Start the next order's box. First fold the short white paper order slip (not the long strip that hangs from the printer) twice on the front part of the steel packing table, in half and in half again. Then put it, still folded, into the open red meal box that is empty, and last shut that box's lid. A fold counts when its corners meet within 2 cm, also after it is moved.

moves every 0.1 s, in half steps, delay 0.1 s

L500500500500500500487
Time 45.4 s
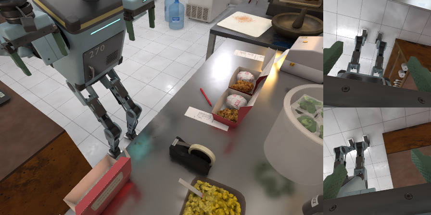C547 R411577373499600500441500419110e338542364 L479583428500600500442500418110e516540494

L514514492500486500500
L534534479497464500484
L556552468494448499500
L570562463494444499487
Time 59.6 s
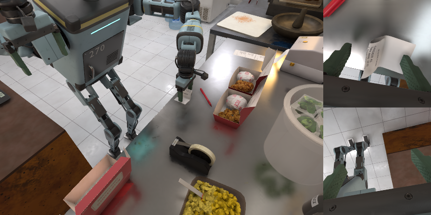C547 R411577373499600500441499419110e338542364 L523663424505600507443508418084e531589494

L500512500514500489500
L502508499
hold
L502508503
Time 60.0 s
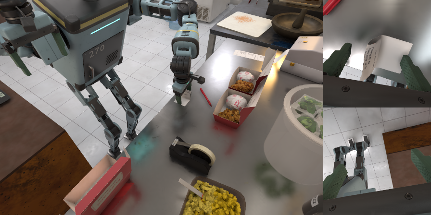C547 R411577373499600500441499419110e338542364 L523664422512598516444520420084e528589487

hold
hold
L499508498505500496492
L496508495506500495478
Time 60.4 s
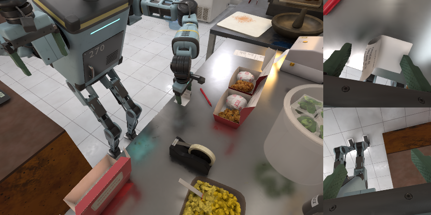C547 R411577373499600500441500419110e338542364 L523664422511598516444520420084e528589487

L494508492511500494500
L493506490512500493482
L492506489511500492500
L492506489510500493490
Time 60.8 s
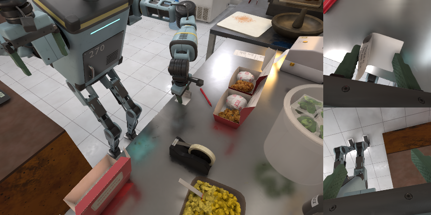C547 R411577373499600500441500419110e338542364 L521664421515597522445526421048e525589482

L492510489
L493510490500500500494
L492512493492500506500
L496512495486500511497
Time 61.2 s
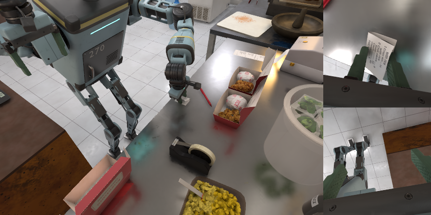C547 R411577373499600500441499419110e338542364 L520665418518595525446531422030e522589477

L498514497484500512500
L499512498484500512503
L500512500482500513500
L500514500482500513500
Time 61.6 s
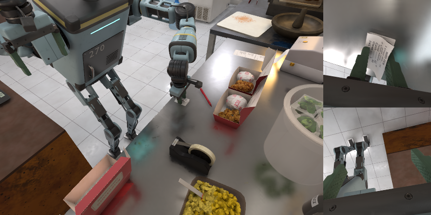C547 R411577374499600500441500419110e338542364 L519666417510598515444518419028e526591483

L498512501486500511500
L498512501487500510500
L500512500484500512500
L501510502482500513503
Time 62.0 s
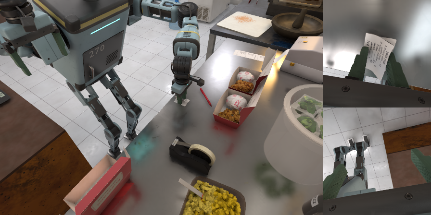C547 R411577373499600500441500419110e338542364 L519666417502600503443504418030e529592489

L500498500484500512500
L500486500487500510512e510494527
L500476500498500501500
L500466503508500494509
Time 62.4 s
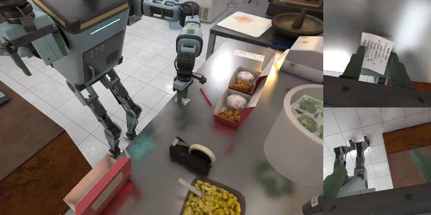C547 R411577373499600500441500419110e338542364 L519665417494600492443490418045e532593496

L502466506511500492500
L507470510510500493500
L506482508506500495500
hold
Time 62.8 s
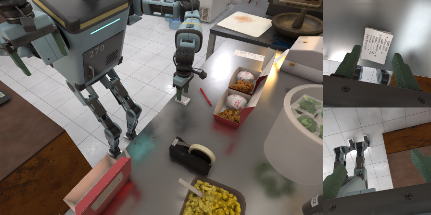C547 R411577373499600500441500419110e338542364 L520658418500600499443499418054e531588494

hold
hold
L504502502501456502494
L508504507501412502487
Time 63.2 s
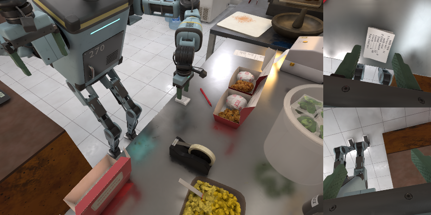C547 R411577373499600500441500419110e338542364 L520657419500600500446500416054e531587494

L509504508500396500500
L509502508500394500494
L509502508500392500500e503496508
L508504507500392500500e503494508
